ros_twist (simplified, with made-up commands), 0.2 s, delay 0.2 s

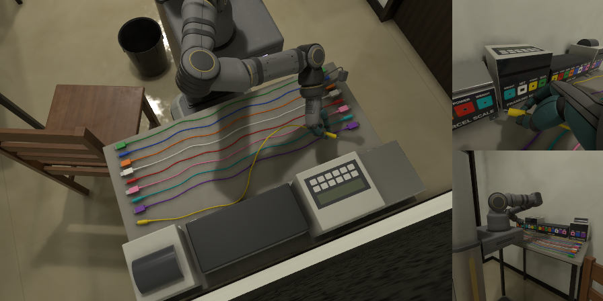R 468 183 80, 52 40 -75, 60 -80 0, 0, tips 12 30 104, 15 48 106, 5 38 53. Base. Camera 732 -175 974, -34 9 -94, 37 93 -5

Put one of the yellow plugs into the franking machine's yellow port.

twist: {linear: {x: 0.016, y: -0.097, z: -0.009}, angular: {x: -0.03, y: 0.05, z: -0.70}}
gripper: {position: 0.000}
thumb: {thumb_x: -0.003, thumb_y: -0.024, thumb_z: 0.008}
index: {index_x: -0.002, index_y: 0.026, index_z: 0.012}
middle: {middle_x: 0.000, middle_y: 0.000, middle_z: 0.000}
cmd_vel: {linear: {x: 0.000, y: 0.000}, angular: {z: 0.00}}
